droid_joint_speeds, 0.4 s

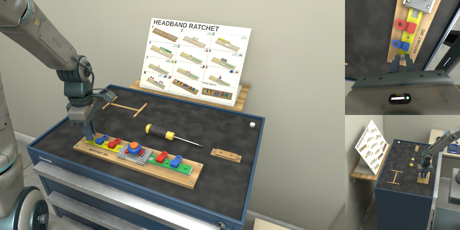R joints -32 11 -12 129 3 40 85, 400 126 42, 1 0 -100, -92 -38 -1, 17. Torso joints 551. Base. Camera -39 -368 538, 74 35 -57, 43 -90 0

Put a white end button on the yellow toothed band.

[-0.01, 0.02, 0.01, 0.01, 0.01, -0.03, 0.02, 1.00, 0.000, 0.000, 0.000, 0.000]
